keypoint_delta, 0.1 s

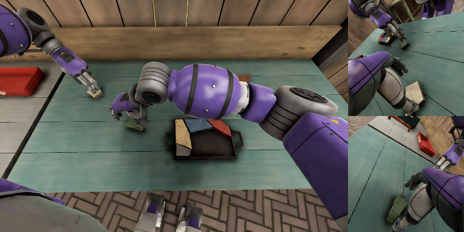R -149 410 223, -1 100 1, -96 -1 28, 86, tips 15 -4 124, 23 97 126, 7 97 125, -10 40 66. L -357 409 383, 2 100 0, -87 2 49, 73, tips 15 -3 124, 24 -91 125, 6 -91 125, -10 -41 66. Base. Head 15 60. Camera 476, 0 86 50, 100 0 0

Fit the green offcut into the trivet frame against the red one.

R501516501495499501505499499t500504500i500497500m500496500r500500499 L501500500495500503503500498t500501500i500500500m500500500r500500500 B500500500 E500499
